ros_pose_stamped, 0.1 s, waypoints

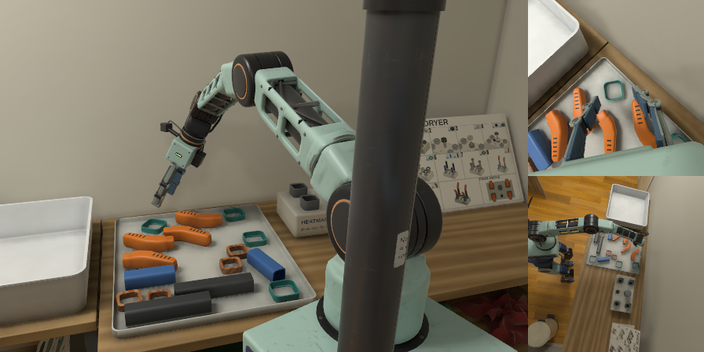R 794 -12 113, 36 30 -88, 67 -74 3, 72. Base. Camera -317 415 608, 77 -52 -35, -56 -83 1
pose: {position: {x: 0.7945, y: -0.0115, z: 0.1132}, orientation: {x: -0.905, y: -0.351, z: -0.228, w: 0.074}}
gripper: {position: 0.0722}
base: {forward: 0.0000, left: 0.0000, turn_left: 0.000}

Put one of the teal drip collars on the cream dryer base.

pose: {position: {x: 0.8129, y: 0.0135, z: 0.0870}, orientation: {x: -0.909, y: -0.330, z: -0.241, w: 0.083}}
base: {forward: -0.0002, left: 0.0002, turn_left: 0.000}
